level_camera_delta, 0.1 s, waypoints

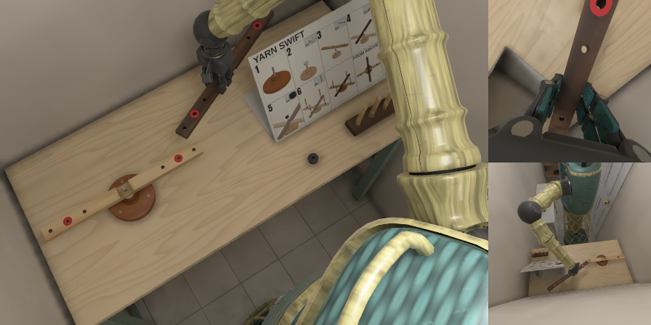R -98 1138 710, 0 100 1, -86 -1 51, 36. Base. Camera 2116, -2 93 37, 100 2 0

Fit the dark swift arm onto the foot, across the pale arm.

R495497446499482499464 B500500500
